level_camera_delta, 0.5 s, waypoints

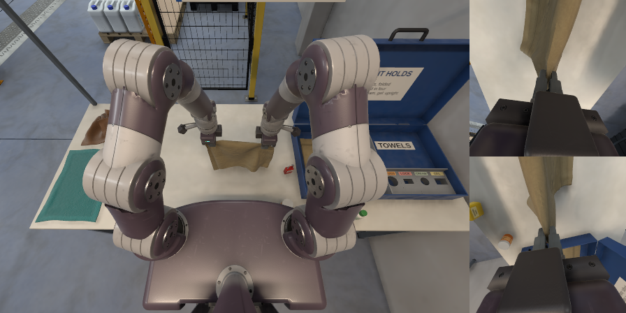R 121 649 397, 0 100 9, 2 -9 100, 10. L -92 648 407, 1 99 11, -2 11 -99, 9. Base. Head 0 62. Camera 1662, 0 88 47, 100 0 0

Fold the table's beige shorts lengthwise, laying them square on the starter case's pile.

R500434508513501499495 L500432510513501501496 B500500500
